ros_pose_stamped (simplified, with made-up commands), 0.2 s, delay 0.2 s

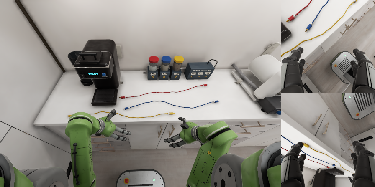R 326 -194 80, 38 27 -88, -76 64 -13, 126, tips 18 -74 147, 18 74 147, -18 74 147, -18 -74 147. L 362 121 78, 34 -36 -87, -71 -70 1, 126, tips 18 74 147, 18 -74 147, -18 -74 147, -18 74 147. Base. Camera 107 5 680, 63 -2 -78, -3 -100 0
right_pose: {position: {x: 0.3259, y: -0.1935, z: 0.0797}, orientation: {x: -0.421, y: 0.874, z: 0.040, w: 0.237}}
right_gripper: {position: 0.1261}
right_thumb: {thumb_x: 0.0184, thumb_y: -0.0738, thumb_z: 0.1467}
right_index: {index_x: 0.0184, index_y: 0.0736, index_z: 0.1467}
right_middle: {middle_x: -0.0184, middle_y: 0.0736, middle_z: 0.1467}
right_ring: {ring_x: -0.0184, ring_y: -0.0736, ring_z: 0.1467}
left_pose: {position: {x: 0.3620, y: 0.1206, z: 0.0784}, orientation: {x: 0.891, y: -0.374, z: 0.234, w: 0.104}}
left_gripper: {position: 0.1261}
left_thumb: {thumb_x: 0.0184, thumb_y: 0.0740, thumb_z: 0.1466}
left_index: {index_x: 0.0184, index_y: -0.0741, index_z: 0.1465}
left_middle: {middle_x: -0.0184, middle_y: -0.0741, middle_z: 0.1465}
left_ring: {ring_x: -0.0184, ring_y: 0.0741, ring_z: 0.1465}
base: {forward: 0.0000, left: 0.0000, turn_left: 0.000}

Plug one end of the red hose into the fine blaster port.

right_pose: {position: {x: 0.3263, y: -0.1974, z: 0.0784}, orientation: {x: -0.421, y: 0.874, z: 0.042, w: 0.238}}
left_pose: {position: {x: 0.3623, y: 0.1166, z: 0.0786}, orientation: {x: 0.892, y: -0.374, z: 0.234, w: 0.103}}
base: {forward: 0.0000, left: -0.0626, turn_left: 0.000}
